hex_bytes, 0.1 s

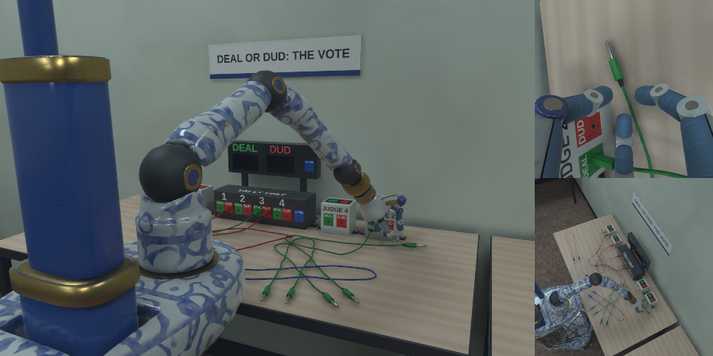R 357 436 1217, 59 78 22, -72 63 -28, 26, tips 0 -21 147, 18 11 146, -18 11 146. Base. Camera 489, 0 21 98, 100 2 0

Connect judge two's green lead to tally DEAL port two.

80B7B78AF800800800CFD800800800800800800800800800800800800
